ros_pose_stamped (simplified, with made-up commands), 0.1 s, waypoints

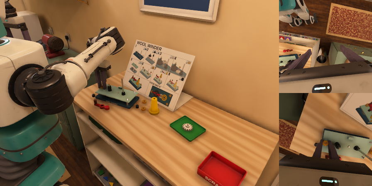R 530 14 901, 0 0 -100, 3 -100 0, 23. L 363 369 1133, 0 0 -100, 0 100 0, 128. Base. Camera -193 -625 1454, 74 40 -54, 46 -89 -3
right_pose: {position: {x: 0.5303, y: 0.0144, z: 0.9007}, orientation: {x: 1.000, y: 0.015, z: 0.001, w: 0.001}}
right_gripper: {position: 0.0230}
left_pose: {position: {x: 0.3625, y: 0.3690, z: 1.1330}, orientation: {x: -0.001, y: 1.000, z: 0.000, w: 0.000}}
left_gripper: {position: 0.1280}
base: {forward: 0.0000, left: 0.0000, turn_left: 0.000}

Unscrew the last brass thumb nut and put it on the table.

right_pose: {position: {x: 0.5303, y: 0.0144, z: 0.9009}, orientation: {x: 0.885, y: 0.465, z: 0.001, w: 0.001}}
right_gripper: {position: 0.0000}
left_pose: {position: {x: 0.3617, y: 0.3698, z: 1.1334}, orientation: {x: -0.001, y: 1.000, z: 0.000, w: 0.000}}
base: {forward: 0.0002, left: 0.0002, turn_left: 0.000}
